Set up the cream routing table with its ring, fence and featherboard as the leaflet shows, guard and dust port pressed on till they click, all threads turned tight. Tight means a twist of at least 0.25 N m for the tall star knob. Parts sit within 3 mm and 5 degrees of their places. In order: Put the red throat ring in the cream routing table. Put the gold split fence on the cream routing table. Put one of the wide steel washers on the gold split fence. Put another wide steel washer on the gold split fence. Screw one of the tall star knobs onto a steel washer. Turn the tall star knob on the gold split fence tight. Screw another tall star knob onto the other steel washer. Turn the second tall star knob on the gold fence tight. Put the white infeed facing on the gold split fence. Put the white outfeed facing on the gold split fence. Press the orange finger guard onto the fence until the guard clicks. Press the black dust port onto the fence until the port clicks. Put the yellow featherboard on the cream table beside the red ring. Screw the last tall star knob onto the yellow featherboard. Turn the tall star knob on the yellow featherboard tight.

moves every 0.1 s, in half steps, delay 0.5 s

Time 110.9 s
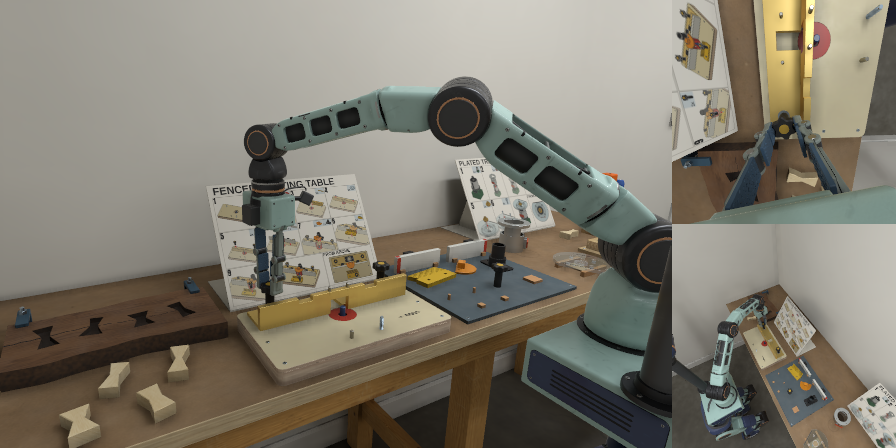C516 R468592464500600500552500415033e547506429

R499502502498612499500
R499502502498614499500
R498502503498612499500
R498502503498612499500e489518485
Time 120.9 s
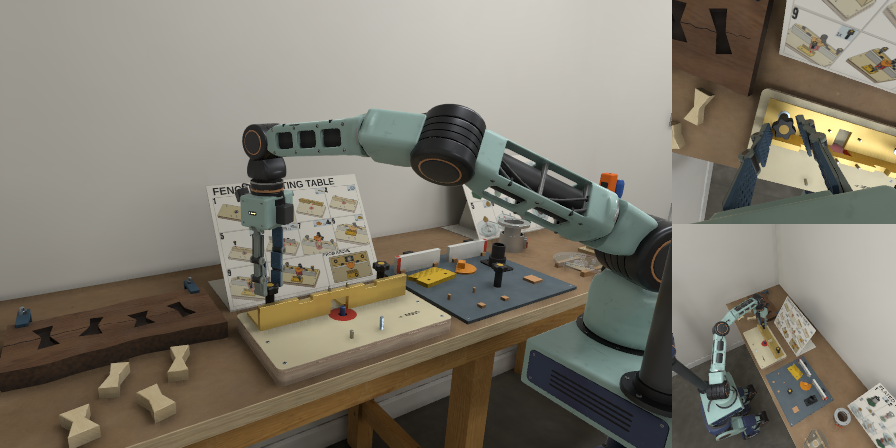C516 R468592464501600500546500589049e540517414

R502498501500390500500
R502502501500390500500
R500500500500390500500
R498500499500390500500
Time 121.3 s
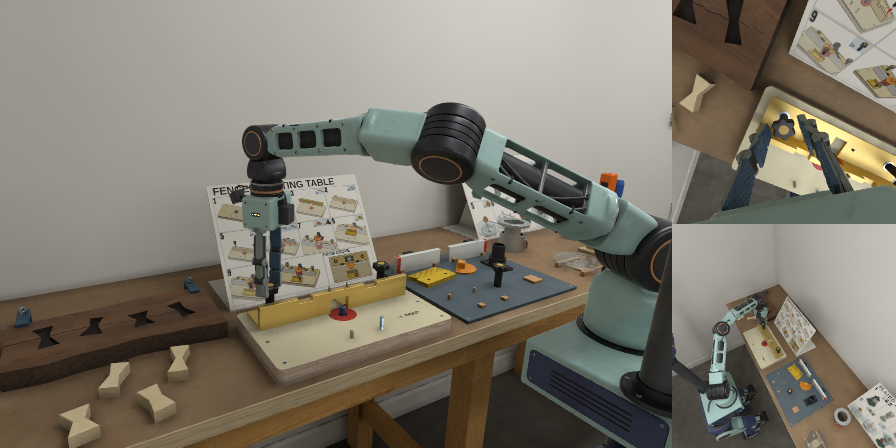C516 R468592464501600500513500599049e540516415

R500500500500390500500
R502500501500390500500e504490512
R500500500500390500500
R500500500498390499500
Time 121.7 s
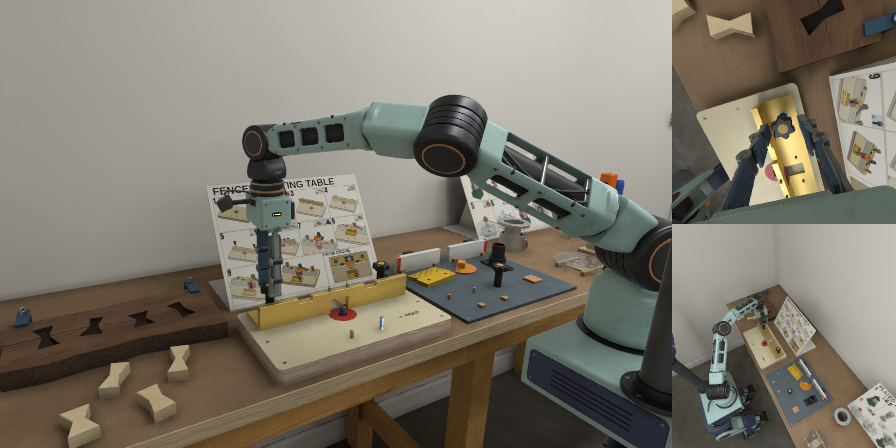C516 R468592464501600500443501582049e541514416

R500500500497390500500
R500500500499388502500
R501500498500388500500e506492509
R500500500500390500500
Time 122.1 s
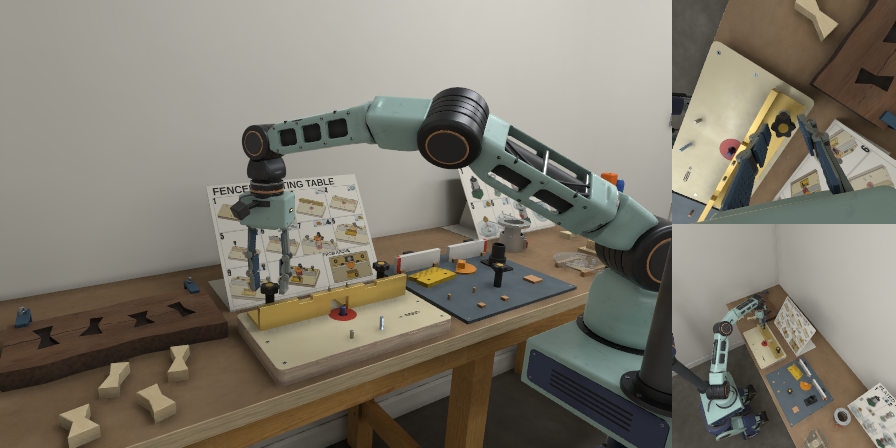C516 R468592464501600500401501513049e543512419

R498500499500388500500
R500498500499390502500
R500500500499390502500
R502500501500388500500
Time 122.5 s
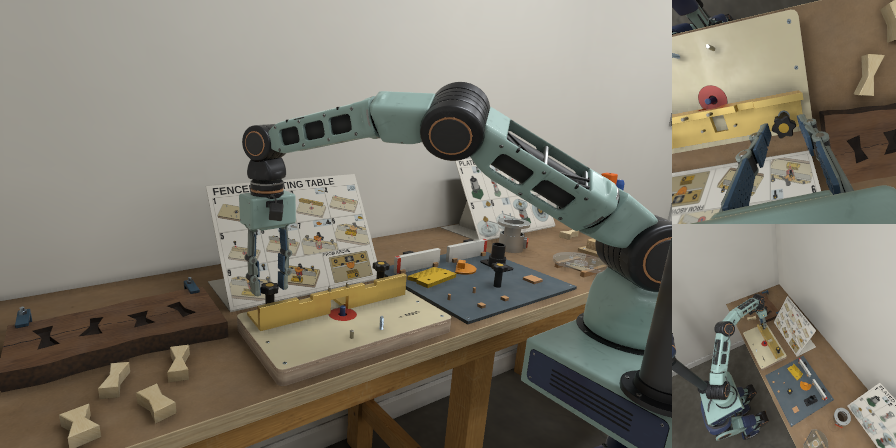C516 R468592464501600500424500435049e544509423

R500500500500392500500e504498512
R500500500500390500500
R501502498500388500500
R500500500499390502500
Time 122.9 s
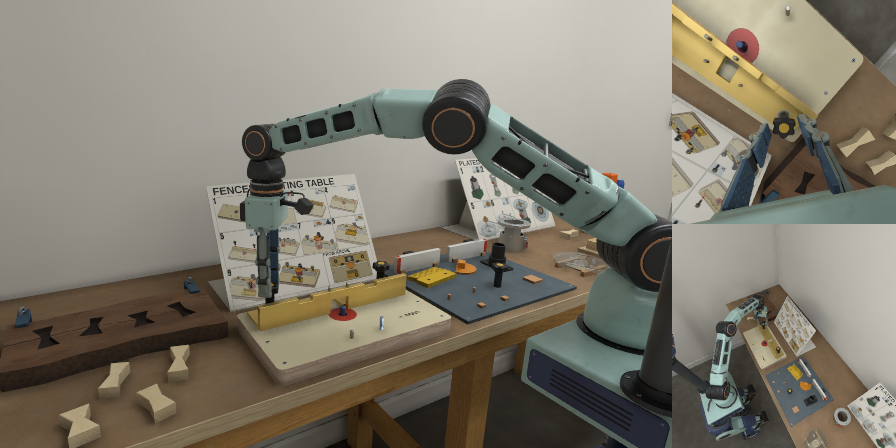C516 R468592464501600499498499400049e546508427

R500500500499388502500
R500500500500390500500
R500500500500390500500e502500514
R500500500499390502500
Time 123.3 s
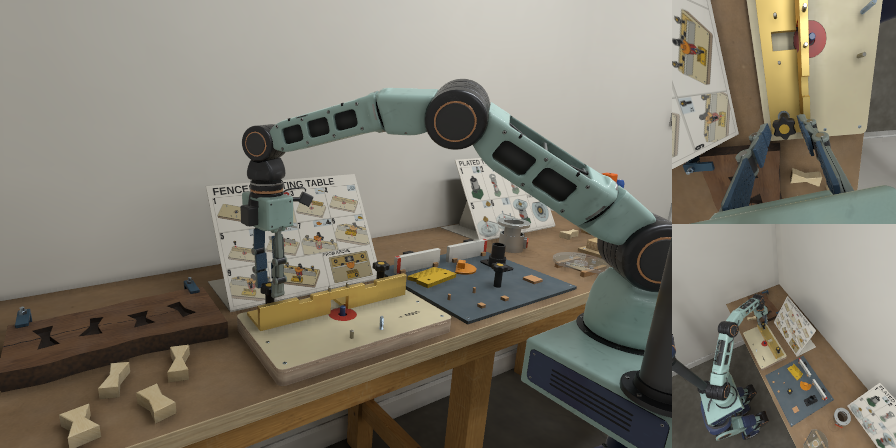C516 R468592464501600500572499431049e547507430

R500500500499390502500
R500500500500388500500
R501500498500396500500
R501500498500434500500
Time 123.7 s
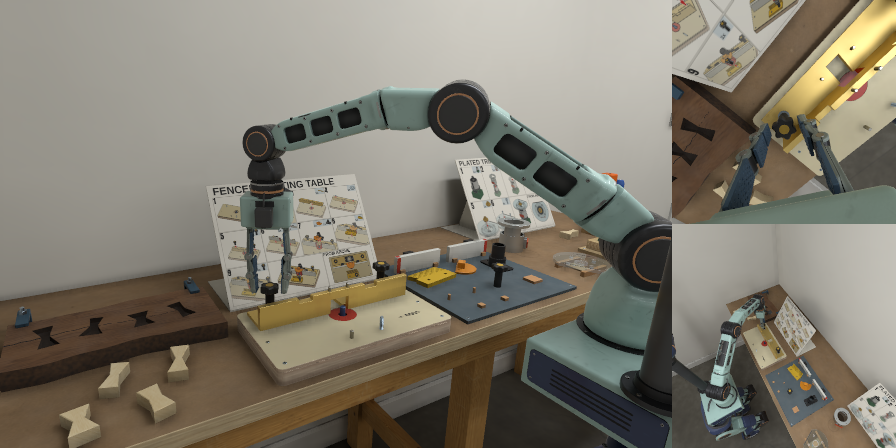C516 R468592464501600500598499518049e549506436

hold
hold
hold
R500500500500500500460
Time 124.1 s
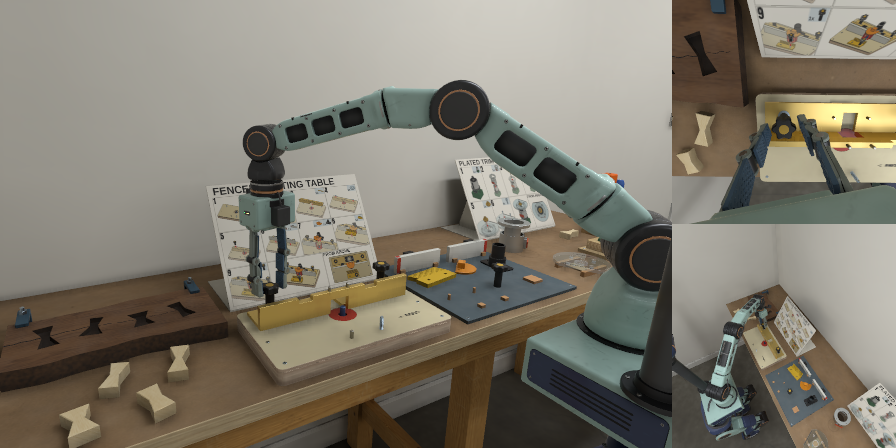C516 R468592464501600500561499579049e550506439

R500500500500500500460
R500500500500500500460
R500500500500500500460
hold
hold
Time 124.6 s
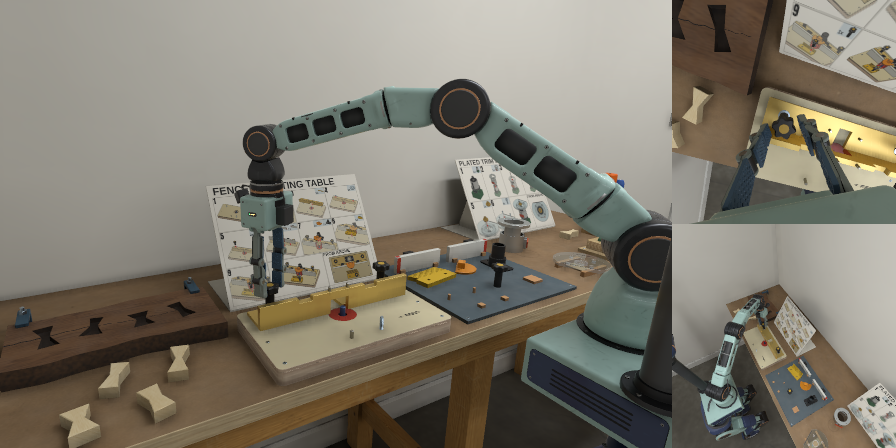C516 R468592464501600500546499589049e550505440

R500500500500526500500
R500500500500570500500e496500485
R500500500500600500500
R500500500500608500500
